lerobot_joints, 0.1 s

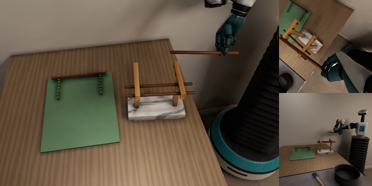R joints 31 67 114 -112 105 -15, 438 -350 310, 78 32 -54, -34 -50 -80, 6, tips 16 39 125, 22 61 126, 3 59 125, -10 40 66, -21 39 59. Torso joints 442. Base. Camera 1218 -305 924, -57 -29 -77, -46 89 1
{"j1.pos": 30.6, "j2.pos": 67.1, "j3.pos": 113.6, "j4.pos": -111.7, "j5.pos": 105.4, "j6.pos": -14.5, "grip.pos": 6, "thumb_x.pos": 16.0, "thumb_y.pos": 39.5, "thumb_z.pos": 124.7, "index_x.pos": 21.6, "index_y.pos": 61.3, "index_z.pos": 126.4, "middle_x.pos": 2.8, "middle_y.pos": 59.3, "middle_z.pos": 125.5, "ring_x.pos": -9.9, "ring_y.pos": 40.1, "ring_z.pos": 65.9, "little_x.pos": -21.4, "little_y.pos": 39.2, "little_z.pos": 59.4, "t1.pos": 442.2, "forward.pos": 0.0, "left.pos": 0.0, "turn_left.pos": 0.0}

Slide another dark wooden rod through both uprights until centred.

{"j1.pos": 24.8, "j2.pos": 65.3, "j3.pos": 121.0, "j4.pos": -111.1, "j5.pos": 105.4, "j6.pos": -7.6, "grip.pos": 0, "thumb_x.pos": 16.6, "thumb_y.pos": 60.5, "thumb_z.pos": 116.1, "index_x.pos": 21.3, "index_y.pos": 51.0, "index_z.pos": 123.9, "middle_x.pos": 3.9, "middle_y.pos": 49.2, "middle_z.pos": 121.0, "ring_x.pos": -10.0, "ring_y.pos": 40.2, "ring_z.pos": 66.0, "little_x.pos": -21.4, "little_y.pos": 39.0, "little_z.pos": 59.7, "t1.pos": 442.2, "forward.pos": 0.1, "left.pos": -0.1, "turn_left.pos": 0.0}
